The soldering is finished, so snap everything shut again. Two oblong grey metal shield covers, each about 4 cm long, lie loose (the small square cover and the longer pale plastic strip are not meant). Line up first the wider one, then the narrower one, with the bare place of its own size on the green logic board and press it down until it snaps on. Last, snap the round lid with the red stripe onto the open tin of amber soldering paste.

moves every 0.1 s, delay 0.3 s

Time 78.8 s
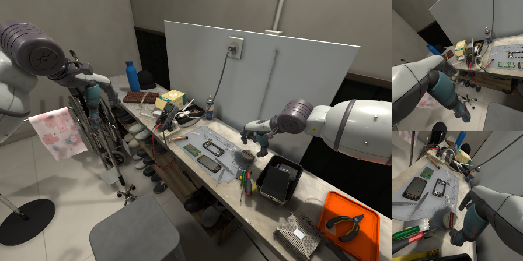C537 R559623385504600503453499588041t522516647i522600648m509554587e646546277 L426573371501600500491500400119t522514652i530370654m506370654e352577276

Rt519506502i500513501m500501507
Rt551531496i503534498m498512538
Rt567557479i506553488m496564562
Rt552577459i514559474m498618537
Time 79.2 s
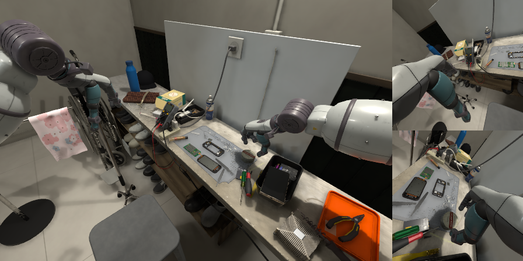C537 R559623385504600502453500588041t522516647i522601648m509554592e645546277 L426573371501600500491500400119t522514652i530370654m506370654e352577275

Rt511580450i511542475m500616498
Rt480561460i509521484
Rt476533479i504505495m501523483
Rt487508497i498487513m500501500
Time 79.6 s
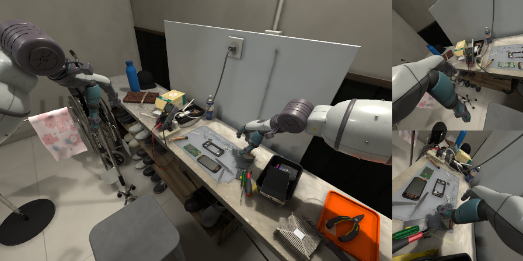C537 R559623385504600502453500588051t597581621i531663632m505641655e645546277 L426573371501600500491500400119t522514652i530370654m506370654e352577275

Rt495484511i489452532m499448523
Rt489465517i488413534m500391505
Rt474450511i494404517m502383460
Rt463447497i499435502m503427444
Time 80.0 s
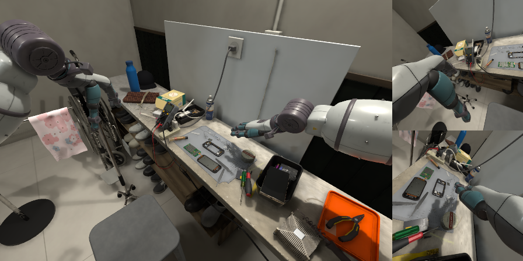C537 R559623385504600502453500588029t575625593i535668630m506681634e645546277 L426573371501600500491500400119t522514652i530370654m506370654e352577275

Rt469462492
Rt483480494i500495499m501496488
Ri499503500m500499493
R500501500t489491498i498507501m500500494
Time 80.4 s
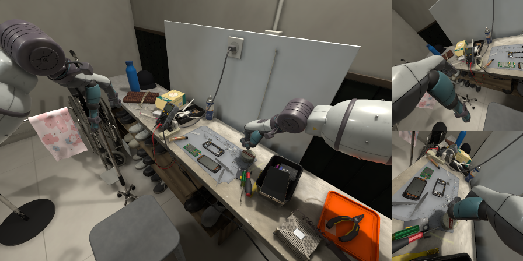C537 R559623385504600502453500588000t545570606i526562654m508556604e646546277 L426573371501600500491500400119t522514652i530370654m506370654e352577275

R500506501t490492498i499506500
R501512502t488491497i497512503
R501512501t489490498i497514504
R500509500t490492497i497511503
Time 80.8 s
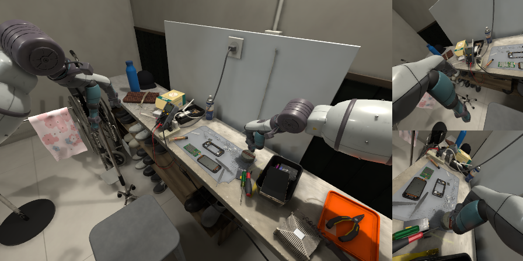C537 R559623385504600502453500588000t544566605i528546647m508554594e645546277 L426573371501600500491500400119t522514652i530370654m506370654e352577275

R500506500t496494498i498505501
R500506500t497496498i499502501
R500505500t498498498i499501502
R500506500
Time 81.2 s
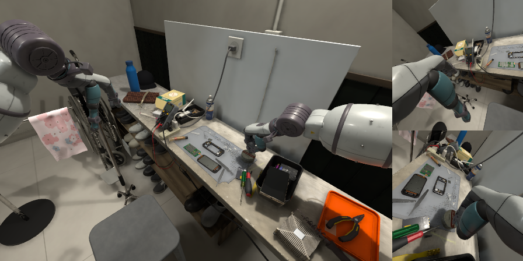C537 R559628385504600502453500588000t533556603i526559650m508554593e645548277 L426573371501600500491500400119t522514652i530370654m506370654e352577275

R500509500i499500502
R501513500t500501499
R501515499i499502502
R501517499t499501498
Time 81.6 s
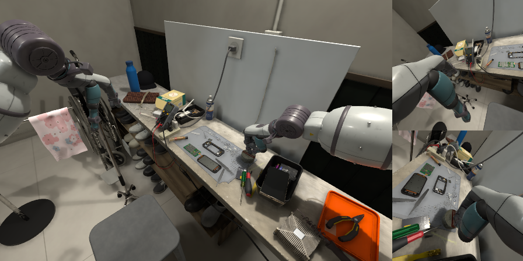C537 R559629386503600503453499588000t530553601i526558651m508554593e645549278 L426573371501600500491500400119t522514652i530370654m506370654e353577276

R501517498t499501499i499504502
Ri499503501
hold
hold
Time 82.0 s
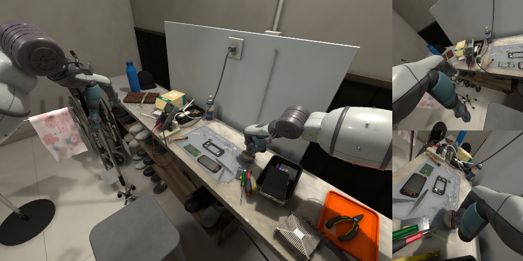C537 R559629387503600503453498588000t530554600i527554651m508554593e645550278 L426573371501600500491500400119t522514652i530370654m506370654e353577276

R502507497
R502497497i500502501
R501489498i500501501
R500481500i500499500e501488500
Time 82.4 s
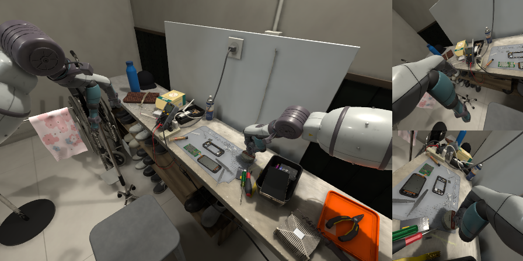C537 R559629386503600503453499588000t529555600i527555651m508554593e645549278 L426573371501600500491500400119t522514652i530370654m506370654e353577276

R500473500i500500501
R500468498i500501500
R499464493i500501501
R498461486i500501500
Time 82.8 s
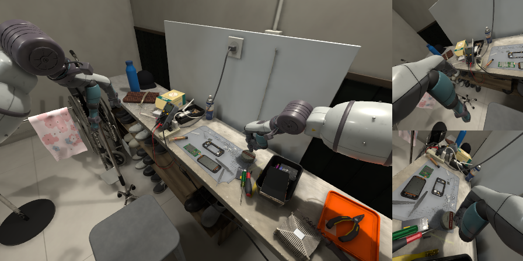C537 R560622385504600502453499588000t529555600i526557653m508554593e645545277 L426573371501600500491500400119t522514652i530370654m506370654e353577275

R496461478
R496466473e511483485
R496471472
R496474475
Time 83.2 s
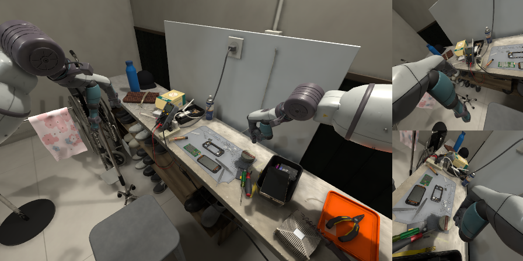C537 R559606380504600503453499588000t529555600i526559653m508554593e649539273 L426573371501600500491500400119t522514652i530370654m506370654e352577275

R496478478
R497482483
R498490490
hold
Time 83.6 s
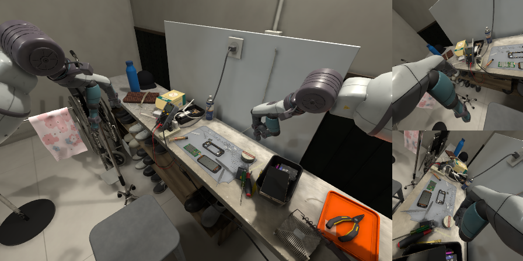C537 R557594369504600503453499588000t529555600i526560653m508554593e653534267 L426573371501600500491500400119t522514652i530370654m506370654e352577275

hold
hold
R500500500i500498500
Rt500500510i499508503m500500505
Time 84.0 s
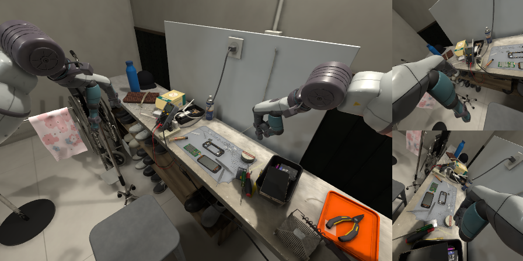C537 R557591366504600502453500588000t529555600i526560653m508554593e654533265 L426573371501600500491500400119t522514652i530370654m506370654e352577275

Rt497490536i499532506m499503525
Rt494460552i501554504m498529550
Rt493438541i503557498m498566553
Rt495444518i505540494m499564534
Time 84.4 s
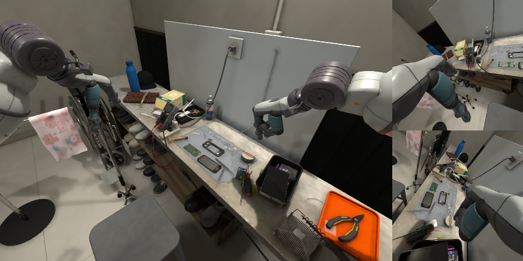C537 R557591366504600502453500588000t528552623i525579658m508554609e654533265 L426573371501600500491500400119t522514652i530370654m506370654e352577275

Rt498466500m500542512
Rt499486497m500521501
hold
hold
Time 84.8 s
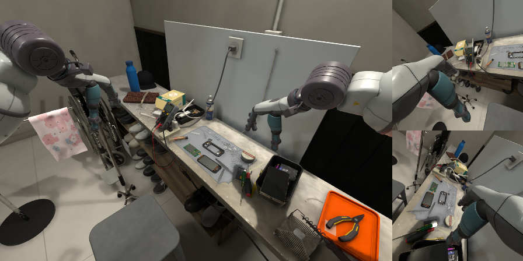C537 R557591366504600502453500588113t522490653i530624655m506622655e654533265 L426573371501600500491500400119t522514652i530370654m506370654e352577275

Rm500502499
hold
hold
hold
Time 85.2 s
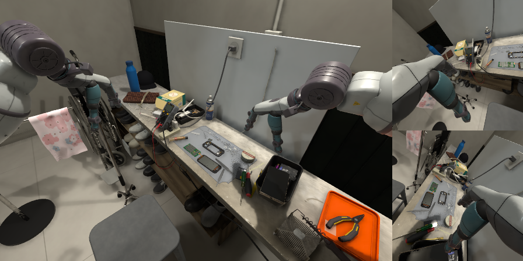C537 R557591366504600502453500588119t521486652i530624655m506630655e654533265 L426573371501600500491500400119t522514652i530370654m506370654e352577275

hold
hold
hold
hold
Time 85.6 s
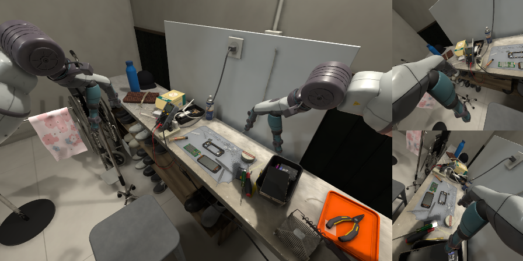C537 R557591366504600502453500588119t521486652i530624655m506630654e654533265 L426573371501600500491500400119t522514652i530370654m506370654e352577275

hold
hold
hold
hold
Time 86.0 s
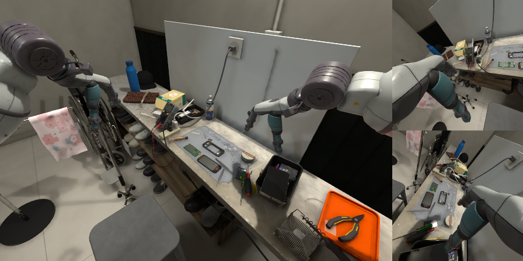C537 R557591366504600502453500588119t521486652i530624655m506630654e654533265 L426573371501600500491500400119t522514652i530370654m506370654e352577275

done
